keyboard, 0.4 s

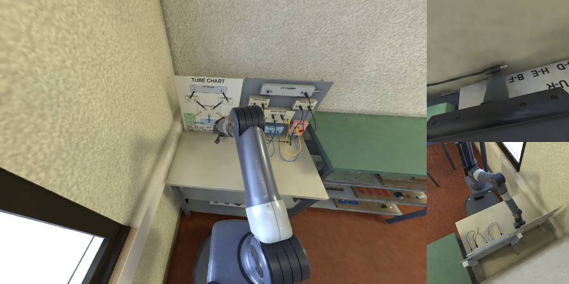R 60 704 700, 5 84 54, -100 0 9, 0. Camera 1486, 0 75 66, 100 0 0

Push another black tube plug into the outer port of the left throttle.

> f2 s33
